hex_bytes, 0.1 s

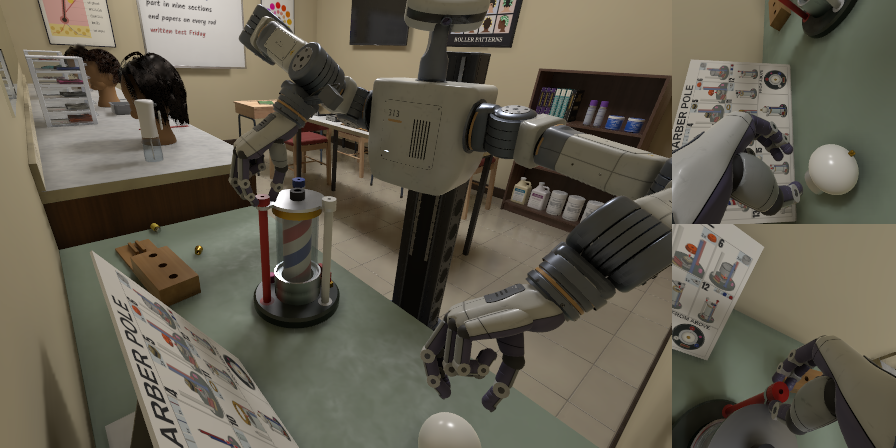R -117 223 558, 1 100 0, -90 1 -43, 17, tips 14 30 124, 24 62 125, 6 62 125, -10 42 56, -22 41 51. L 166 335 272, -14 92 -36, 93 -1 -37, 33, tips 15 -23 124, 23 -71 125, 6 -71 125, -10 -40 66, -21 -39 59. Base. Camera 470, 2 44 90, 100 -5 0

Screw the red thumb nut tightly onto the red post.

7F57FF8018027FDA8DFB6800800800800800800800800800800800800800800800800800800800800800A65800800800800800800800800800800800800800800800800800800
